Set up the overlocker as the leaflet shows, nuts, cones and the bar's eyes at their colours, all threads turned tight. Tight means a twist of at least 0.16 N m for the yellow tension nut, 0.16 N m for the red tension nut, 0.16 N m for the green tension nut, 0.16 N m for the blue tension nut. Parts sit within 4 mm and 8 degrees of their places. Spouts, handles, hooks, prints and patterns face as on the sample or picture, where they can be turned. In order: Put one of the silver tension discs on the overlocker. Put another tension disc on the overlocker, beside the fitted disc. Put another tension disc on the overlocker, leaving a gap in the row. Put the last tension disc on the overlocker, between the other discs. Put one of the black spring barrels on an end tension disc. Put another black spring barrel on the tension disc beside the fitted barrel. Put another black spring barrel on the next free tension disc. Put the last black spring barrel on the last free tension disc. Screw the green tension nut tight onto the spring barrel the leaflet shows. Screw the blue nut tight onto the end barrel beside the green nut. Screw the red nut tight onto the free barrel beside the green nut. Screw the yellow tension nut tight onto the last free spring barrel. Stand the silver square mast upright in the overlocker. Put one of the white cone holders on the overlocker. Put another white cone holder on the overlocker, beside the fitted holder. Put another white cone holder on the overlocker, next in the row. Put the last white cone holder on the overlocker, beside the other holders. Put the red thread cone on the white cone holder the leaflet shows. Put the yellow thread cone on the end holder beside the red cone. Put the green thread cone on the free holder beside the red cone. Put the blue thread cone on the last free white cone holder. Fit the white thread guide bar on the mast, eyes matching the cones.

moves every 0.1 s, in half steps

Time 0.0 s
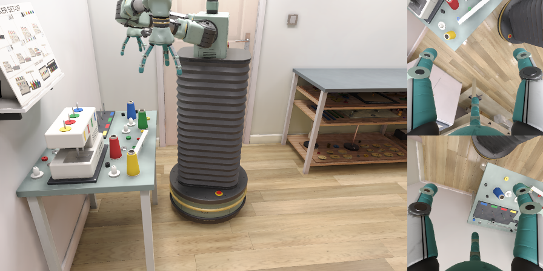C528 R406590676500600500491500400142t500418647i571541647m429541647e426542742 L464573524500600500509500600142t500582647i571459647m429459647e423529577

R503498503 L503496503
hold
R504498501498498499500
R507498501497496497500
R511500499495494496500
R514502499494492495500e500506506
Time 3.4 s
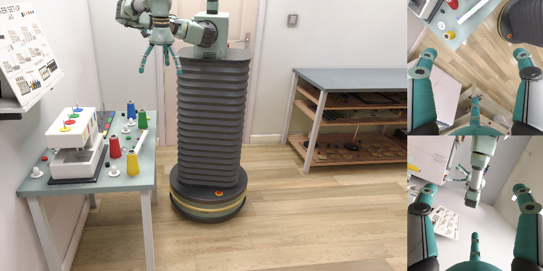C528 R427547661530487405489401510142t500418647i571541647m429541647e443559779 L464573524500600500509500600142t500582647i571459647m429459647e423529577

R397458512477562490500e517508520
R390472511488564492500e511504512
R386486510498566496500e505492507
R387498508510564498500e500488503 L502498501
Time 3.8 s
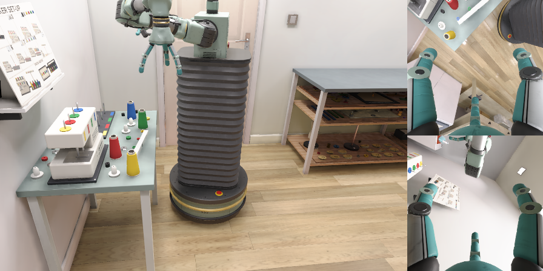C528 R408542663495477403491403523142t500418647i571541647m429541647e445560782 L464573524500600500509500600142t500582647i571459647m429459647e423529577

R394512506521562500500e492484493
R405524506533556499500
R420536505543550500500
R434546506548542499500e485474484
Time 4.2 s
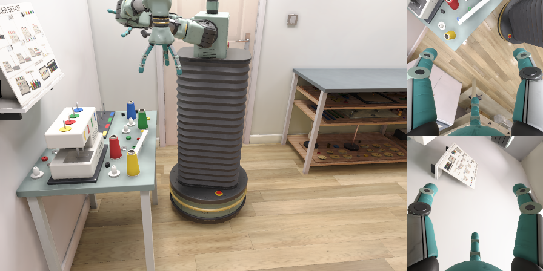C528 R391546663464492407497401510142t500418647i571541647m429541647e444557781 L464573524500600500509500600142t500582647i571459647m429459647e423529577

R448554511554534499500e485476484
R464560514559526498500e486474483 Le497504503
R482566518564518497500e487472484
R497568521566510496500e486472480
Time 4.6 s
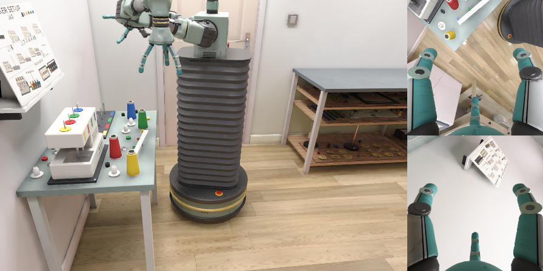C528 R382556665449520417495402479142t500418647i571541647m429541647e442553778 L464573524500600500509500600142t500582647i571459647m429459647e423529577

R512570523568502495500e486474480
R523566528569494493500e487472481
R534564532567488492500e489472482
R544560535567480492500e490472484
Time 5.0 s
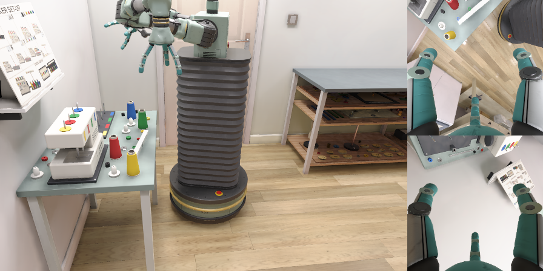C528 R385569670450551430493417444142t500418647i571541647m429541647e440549776 L464573524500600500509500600142t500582647i571459647m429459647e423529577

R552554537565474492500e490478484
R558544540563470491500e489476480
R561536542560466491500e489480480
R563530544558462491500e490478481
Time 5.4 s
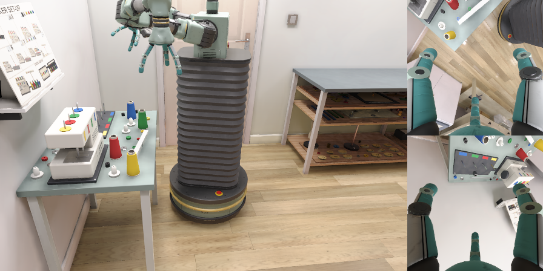C528 R394578676463576446501443418142t500418647i571541647m429541647e439545773 L464573524500600500509500600142t500582647i571459647m429459647e423529577

R563526544555458492500e490480481
R560518544549456492500e493478483
R557512544545454491500e493480483
R554506544542454491500e495482488
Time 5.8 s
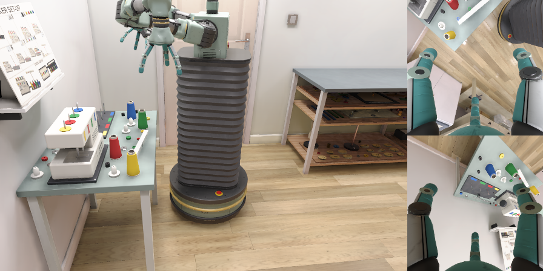C528 R404582684478590464521468408142t500418647i571541647m429541647e438541771 L464573524500600500509500600142t500582647i571459647m429459647e423529577

R553500543539454491500e493484483
R547496540536456492500e493486486
R544494538533458492500e493486486
R538492535528460492500e495486488
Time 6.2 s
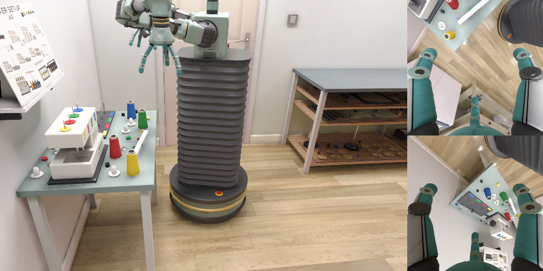C528 R412583691489597479543486411142t500418647i571541647m429541647e438538769 L464573524500600500509500600142t500582647i571459647m429459647e423529577

R535492533525462492500e496486489
R529492530522464493500e495492488
R526490528521466494500e495492488
R522488524517470496500e495494488
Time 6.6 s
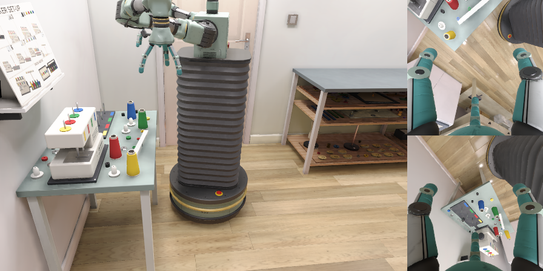C528 R417582696496600491561495421142t500418647i571541647m429541647e437536768 L464573524500600500509500600142t500582647i571459647m429459647e423529577

R519490521514474496500e498494496
R514492517511478496500e497496492
R514492515508482497500e497500495
R509494511507488498500e497498495
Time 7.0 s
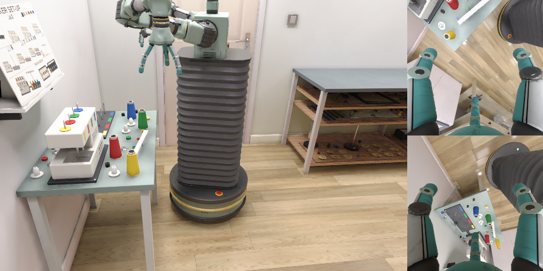C528 R419581699499600498571499430142t500418647i571541647m429541647e437535767 L464573524500600500509500600142t500582647i571459647m429459647e423529577

R508494509504492498500
hold
hold
hold
hold
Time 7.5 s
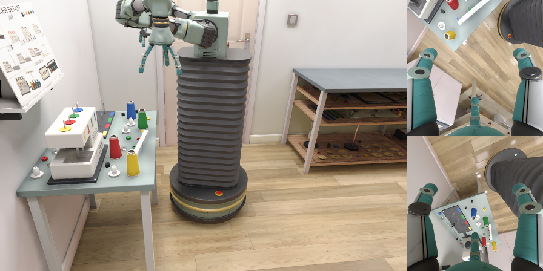C528 R420580700500600500574500432142t500418647i571541647m429541647e437534767 L464573524500600500509500600142t500582647i571459647m429459647e423529577

hold
hold
R505496504
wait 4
B501502504
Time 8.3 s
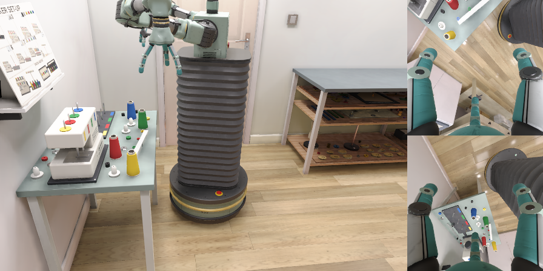C528 R420580700500600500574500432142t500418647i571541647m429541647e437534767 L464573524500600500509500600142t500582647i571459647m429459647e423529577

B502507514
B504515529
B505523544
B507530556
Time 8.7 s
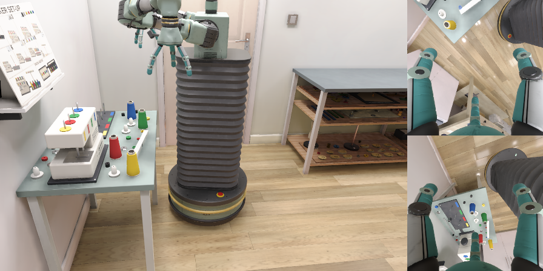C528 R415580686500600499579500439142t500418647i571541647m429541647e428534756 L475572514500600500500500600142t500582647i571459647m429459647e428529566

B508535566
R505496493 B509539573
B509541578
B509541579
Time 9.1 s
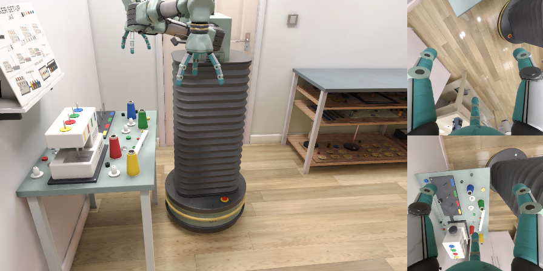C528 R409580647500600500590500457142t500418647i571541647m429541647e408534721 L502573491500600500480500598142t500582647i571459647m429459647e445529535

B508540577
B507538572
B507534564
B507528554
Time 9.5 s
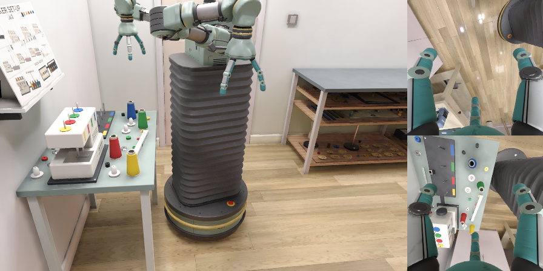C528 R412580611500600500597500475142t500418647i571541647m429541647e395534683 L534573477500600501461499592142t500582647i571459647m429459647e470529507

B505521541
B503513527
B502506512
B504504510
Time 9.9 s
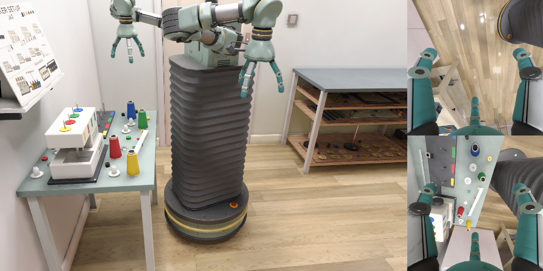C528 R413580600500600500598500482142t500418647i571541647m429541647e392534667 L544573474500600500455499589142t500582647i571459647m429459647e481529498

B508507519
B513513535
B519519549
B523524561
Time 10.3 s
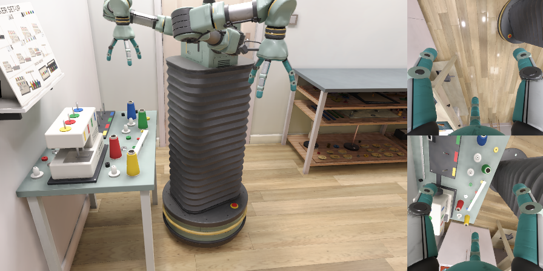C528 R413580583500600500600500493142t500418647i571541647m429541647e387534649 L557572471500600500446500584142t500582647i571459647m429459647e490530489

B527528570
B528531576
B529532579
B528531578
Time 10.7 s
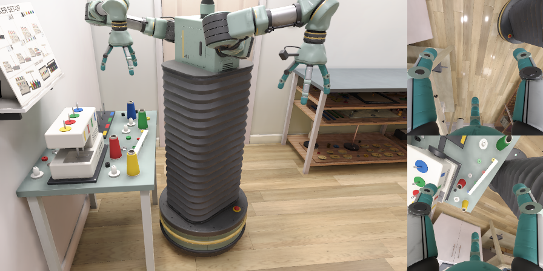C528 R421580544500600500599500514142t500418647i571541647m429541647e380534606 L585573466500600500429500570142t500582647i571459647m429459647e514529471

B527529575
B525527568
B522523559
B518518546
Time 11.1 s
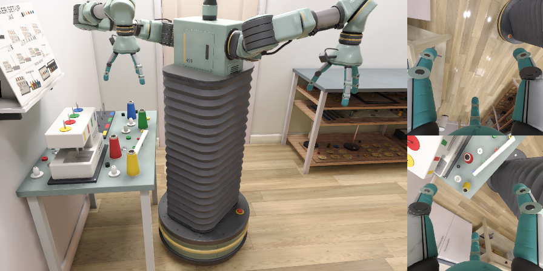C528 R434580515500600500595500532142t500418647i571541647m429541647e383534566 L610573468499600501417499556142t500582647i571459647m429459647e541529459

B512512533
B507507517
hold
L498494508
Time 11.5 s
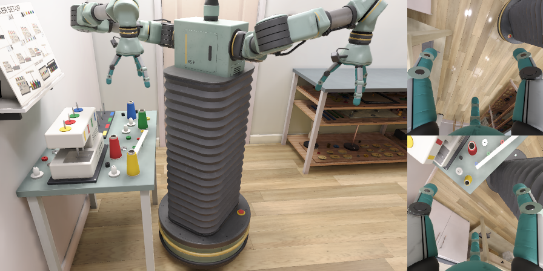C528 R438580508500600500593500536142t500418647i571541647m429541647e385534553 L615573469500600500415500552142t500582647i571459647m429459647e549529456

hold
hold
hold
E498500
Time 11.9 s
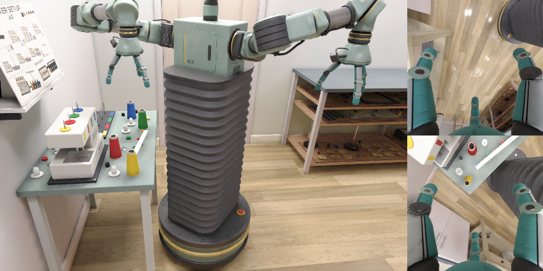C528 R437580508500600500593500536142t500418647i571541647m429541647e385534553 L615573469500600500415500552142t500582647i571459647m429459647e549529456

E485499
E462497
E431494
E399492
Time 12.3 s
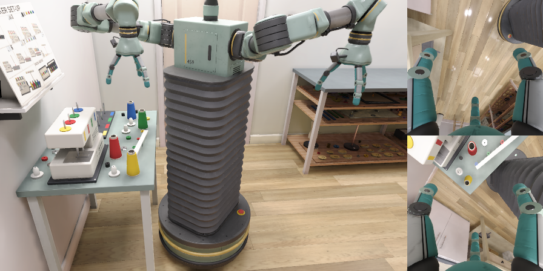C528 R437580508500600500593500536142t500418647i571541647m429541647e385534553 L615573469500600500415500552142t500582647i571459647m429459647e549529456

E371489
E349488
E335487
R499498504 L499496504 E328486
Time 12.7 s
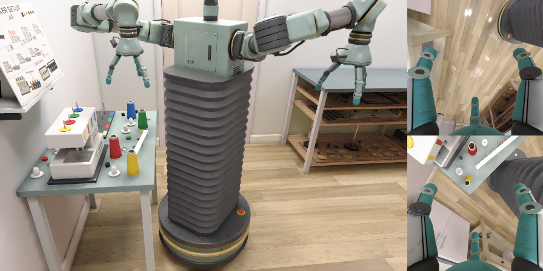C528 R437580508500600500593500536142t500418647i571541647m429541647e385534553 L615573469500600500415500552142t500582647i571459647m429459647e549529456

E329486
E339487
E357488
E382490
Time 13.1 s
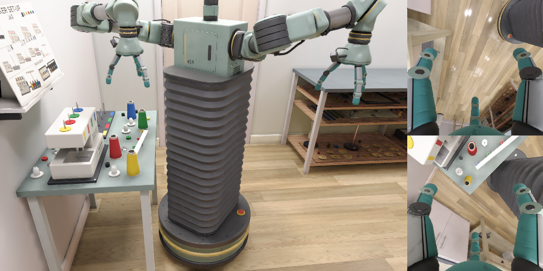C528 R437580509500600500593500536142t500418647i571541647m429541647e385534553 L615573470500600500415500552142t500582647i571459647m429459647e549529456

E412493
E446496
hold
hold
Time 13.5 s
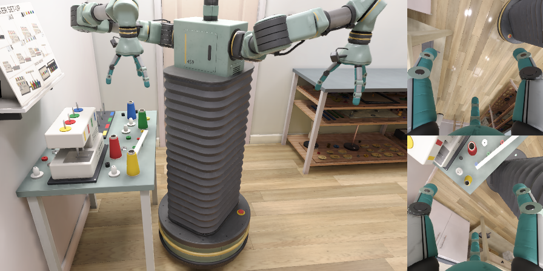C528 R437580508500600500593500536142t500418647i571541647m429541647e385534553 L615573469500600500415500552142t500582647i571459647m429459647e549529456

hold
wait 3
Rt500503500i497498500m503498500
Rt500512500i490494500m510494500
Ri490494500m510494500
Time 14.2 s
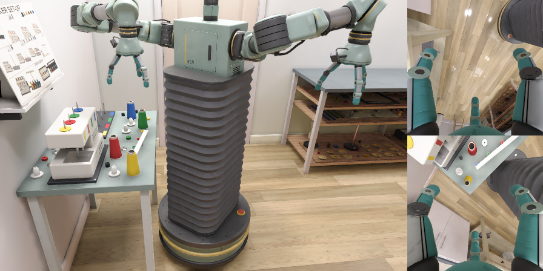C528 R437580508500600500593500536133t500425647i564537647m435537647e385534553 L615573469500600500415500552142t500582647i571459647m429459647e549529456

Rt500510500i491495500m509495500
Rt500507499i491495499m509495499
Rt500506500i491495500m509495500
Rt500505500i490495500m510495500
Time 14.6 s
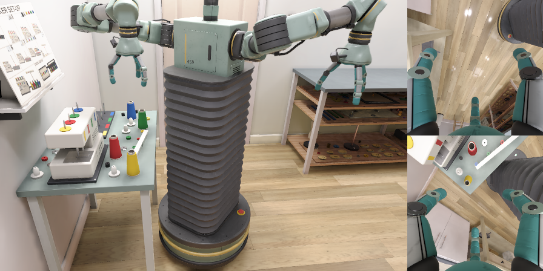C528 R437580508500600500593500536110t500435647i554531647m446531647e385534553 L615573469500600500415500552142t500582647i571459647m429459647e549529456

Rt500506500i490494500m510494500
Rt500507500i490494500m510494500
Rt500508500i490494500m510494500
Rt500508500i490494500m510494500
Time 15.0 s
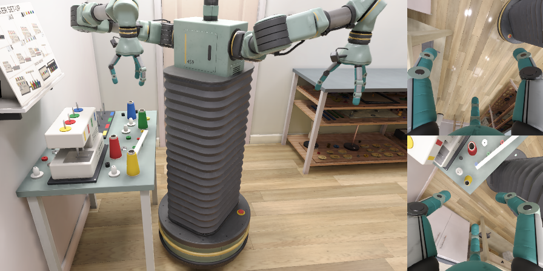C528 R437580508500600500593500536087t500443647i542524647m458524647e385534553 L615573469500600500415500552142t500582647i571459647m429459647e549529456

Rt500508500i490494500m510494500
Rt500508500i490494500m510494500
Rt500509500i489494500m511494500
Rt500511500i489494500m511494500
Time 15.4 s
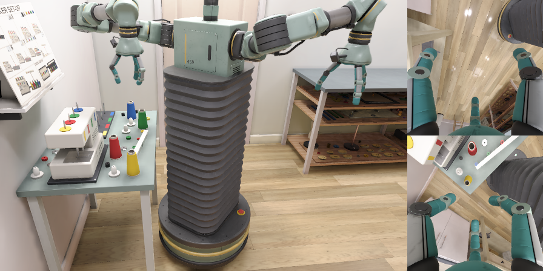C528 R437580508500600500593500536062t500453647i531518647m469518647e385534553 L615573469500600500415500552142t500582647i571459647m429459647e549529456

Rt500512500i495497500m505497500
Rt500512500i495497500m505497500
Rt500512500
Rt500503499i494496498m506496498
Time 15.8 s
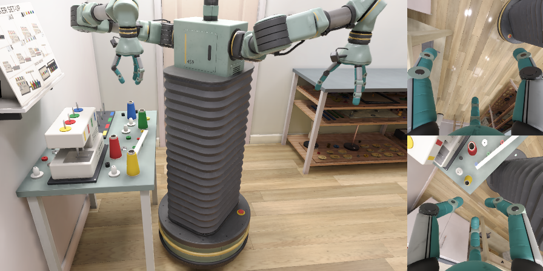C528 R437580508500600500593500536043t500468647i525514647m475514647e385534553 L615573469500600500415500552142t500582647i571459647m429459647e549529456

Rt500512496i483490493m517490493
R499498504t500502499i498499499m502499499
R494514511500502500500t500511497i490494496m510494496
R489534521500506500500t500498502i509505503m491505503
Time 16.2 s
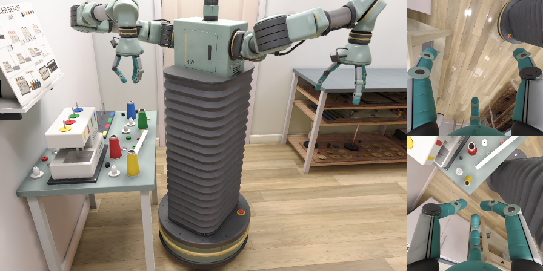C528 R437581509500600500593500536024t500475644i516509643m484509643e385534553 L615573469500600500415500552142t500582647i571459647m429459647e549529456

R478566537500510500500
R471592548500514500500
R465610560500514500500i505503502m495503502
R465620562500516500500e462604555
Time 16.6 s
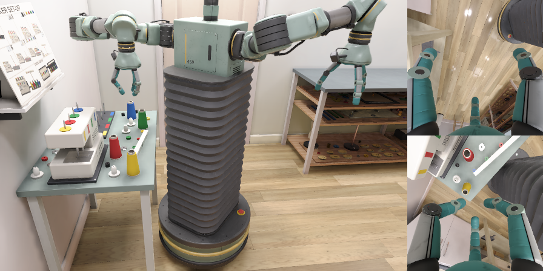C528 R432596516500600500596500529039t500472646i524514646m476514646e379544559 L615573469500600500415500552142t500582647i571459647m429459647e549529456

R464620564500516500500
R466620564500518500500
R464620564500516500500
R464622564500516500500
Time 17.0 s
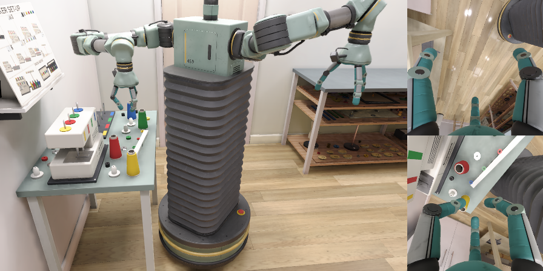C528 R427616526500600500598500520040t500472646i525514647m475514647e374560570 L615573469500600500415500552142t500582647i571459647m429459647e549529456

R465622562500516500500
R464622564500518502500e495598590
R465620562500518502500
R463622561498516502500
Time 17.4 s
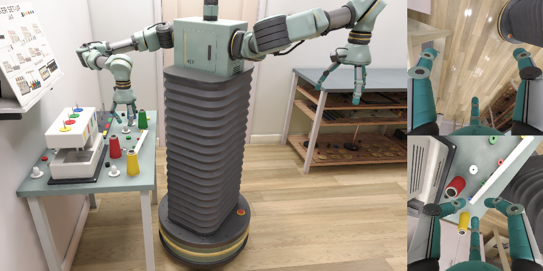C528 R421637536500600501600500510040t500472646i525514647m475514647e373576585 L615573470500600500415500552142t500582647i571459647m429459647e549529456

R462620555498516502500
R462622551500514500500
R463622543500514500500
R463620533500514500500
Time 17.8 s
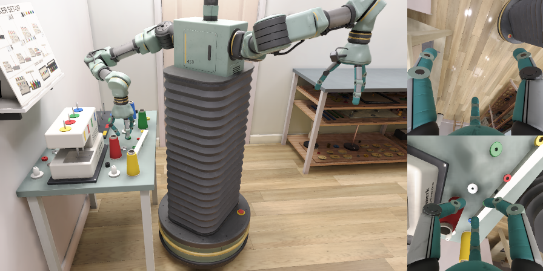C528 R415657544500600501600500501040t500472646i525514647m475514647e375587599 L615573470500600500415500552142t500582647i571459647m429459647e549529456

R471600522498512500500
R478574513498510500500
R489542506
R495520503
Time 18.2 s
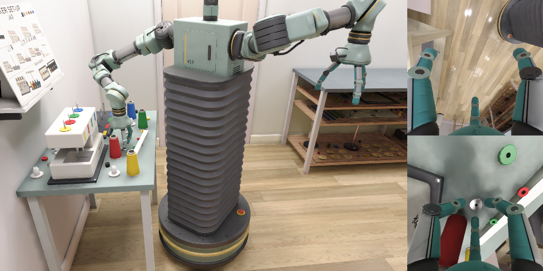C528 R411669546500600500600500496040t500472646i525514647m475514647e377593605 L615573470500600500415500552142t500582647i571459647m429459647e549529456

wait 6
R502496500
hold
hold
R502498502
hold
hold
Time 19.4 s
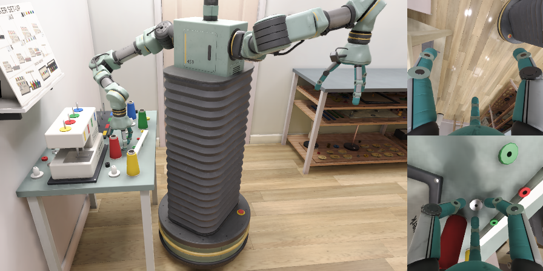C528 R411670546500600500600500496040t500472646i525514647m475514647e378594605 L615573470500600500415500552142t500582647i571459647m429459647e549529456

R502500502
R502504500
R504508501
R504512501
R504514503
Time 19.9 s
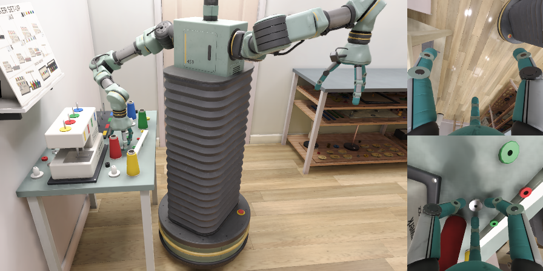C528 R412671545500600500600500496040t500472646i525514647m475514647e378594605 L615573470500600500415500552142t500582647i571459647m429459647e549529456

R502514502
R502514502
R502512500
R502512500
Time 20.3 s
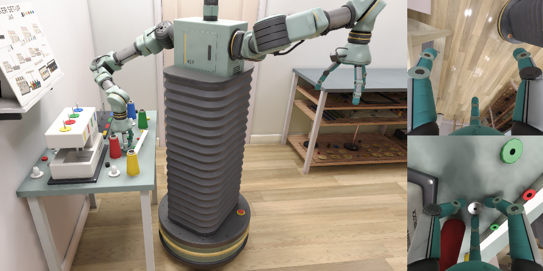C528 R412673545500600500600500496040t500472646i525514647m476514647e379596605 L615573470500600500415500552142t500582647i571459647m429459647e549529456

R500498502
hold
Ri499501500
Ri499501500m500501500
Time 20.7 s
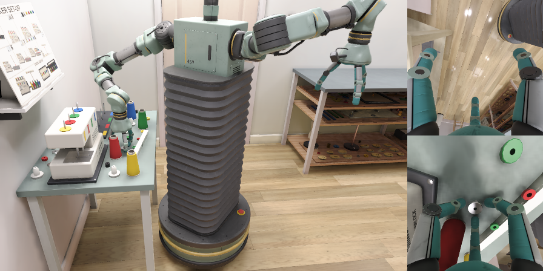C528 R412673545500600500600500496040t500471646i525514647m476514647e378596605 L615573469500600500415500552142t500582647i571459647m429459647e549529456

hold
hold
Rt500504500i496498500m504498500
hold
Rt500504500i496497500m504497500
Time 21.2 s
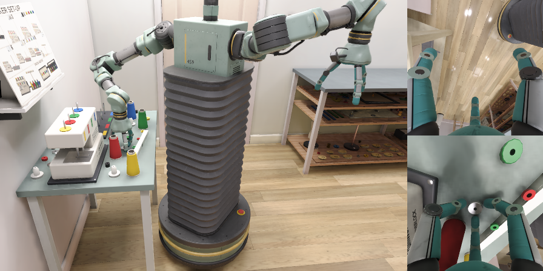C528 R412673546500600500600500496035t500474646i522513647m478513647e379595605 L615573470500600500415500552142t500582647i571459647m429459647e549529456

Rt500504500i496497500m504497500
Rt500504500i496497500m504497500
Rt500504500i496498500m504498500
Rt500504500i496498500m504498500
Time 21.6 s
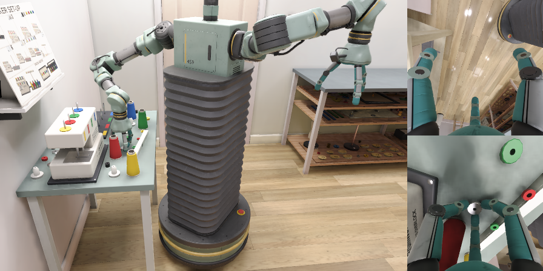C528 R412673546500600500600500496026t500478647i518511647m482510647e379595605 L615573470500600500415500552142t500582647i571459647m429459647e549529456

Rt500499500i499500500m502499500
Rt500503499i496497498m504497498
Rt500505497i492496496m507496496
Ri493496496
R502500500t500506498i493496497
hold
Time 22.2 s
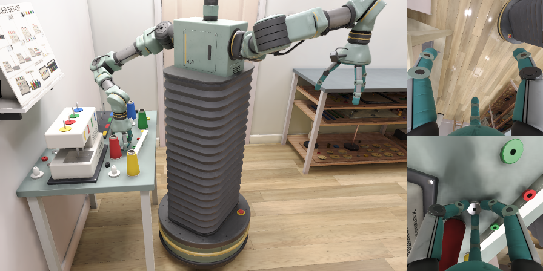C528 R412673545500600500600500496024t500479646i517510646m483510646e379596605 L615573469500600500415500552142t500582647i571459647m429459647e549529456

R502502502
hold
hold
R500500502
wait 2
R502478502500498500500
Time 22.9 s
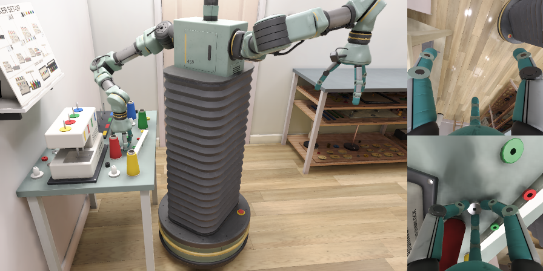C528 R412673545500600500600500496024t500479646i517510646m483510646e379596605 L615573470500600500415500552142t500582647i571459647m429459647e549529456

R504452503500496502500
R508418499500494502500
R513392496499492504500
R511374483500492502500
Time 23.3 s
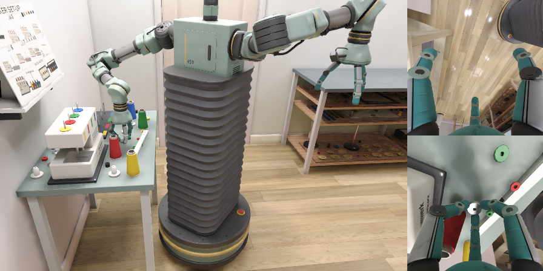C528 R413660545499600499600501500024t500479646i517510646m483510646e376591604 L615573470500600500415500552142t500582647i571459647m429459647e549529456

R504368470500492502500
R491370454500494502500
R481376439
R470382427501498504500
